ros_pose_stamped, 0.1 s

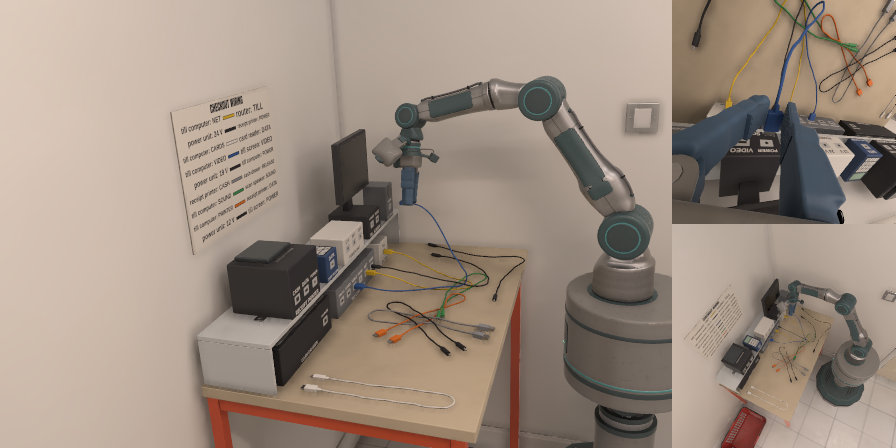R 621 39 1057, -2 26 -97, -10 96 26, 19. Base. Camera -60 1712 1594, 46 -83 -31, -88 -46 -8
pose: {position: {x: 0.6213, y: 0.0385, z: 1.0567}, orientation: {x: 0.048, y: -0.990, z: -0.132, w: 0.002}}
gripper: {position: 0.0194}
base: {forward: 0.0000, left: 0.0000, turn_left: 0.000}

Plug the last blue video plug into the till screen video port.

pose: {position: {x: 0.6616, y: 0.0207, z: 1.0190}, orientation: {x: 0.051, y: -0.990, z: -0.129, w: 0.006}}
gripper: {position: 0.0000}
